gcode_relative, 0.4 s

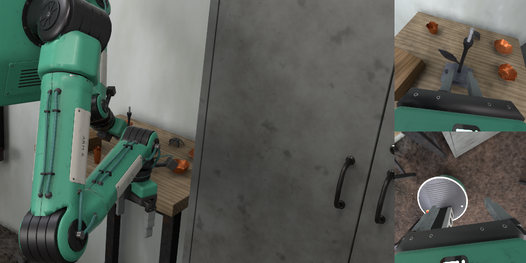R 249 -246 53, 0 0 -100, 0 -100 0, 110. L 458 134 87, 71 28 -65, 37 -93 0, 30. Camera -494 -1278 819, 62 69 -38, 77 -63 10

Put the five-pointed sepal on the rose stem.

T2 G91 G1 X31.9 Y-48.5 Z21.4
